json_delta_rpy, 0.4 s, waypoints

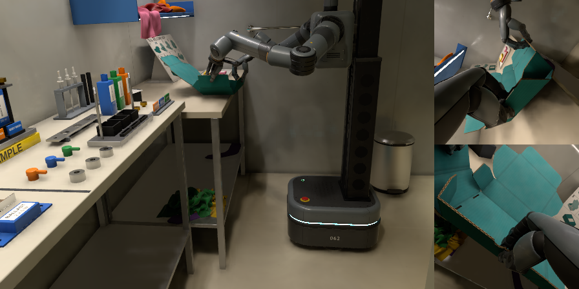R 480 -26 855, 2 2 -100, 100 -3 2, 0, tips 18 37 122, 24 51 124, 6 52 123, -13 50 119. L 584 191 902, 43 -22 -88, -1 97 -25, 0, tips 17 -38 123, 24 -52 124, 6 -51 124, -13 -49 119. Base. Camera 263 1885 1187, 17 -93 -33, -98 -16 -5

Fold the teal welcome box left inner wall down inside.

{"right": {"position": {"x": -0.1, "y": -0.8, "z": -5.2}, "rotation": {"roll": 0.3, "pitch": 0.4, "yaw": 0.0}, "thumb": {"thumb_x": 6.5, "thumb_y": 30.7, "thumb_z": -15.3}, "index": {"index_x": -2.0, "index_y": -26.9, "index_z": -16.0}, "middle": {"middle_x": 0.0, "middle_y": -3.0, "middle_z": -1.2}, "ring": {"ring_x": -0.1, "ring_y": -3.3, "ring_z": -1.2}}, "left": {"position": {"x": -0.3, "y": 0.1, "z": -3.2}, "rotation": {"roll": 0.1, "pitch": 0.6, "yaw": 0.3}, "grip": 0.01, "thumb": {"thumb_x": 0.1, "thumb_y": 2.4, "thumb_z": 0.5}, "index": {"index_x": 0.1, "index_y": -2.7, "index_z": 0.2}, "middle": {"middle_x": 0.0, "middle_y": -2.5, "middle_z": 0.3}, "ring": {"ring_x": 0.0, "ring_y": -2.6, "ring_z": 0.1}}}
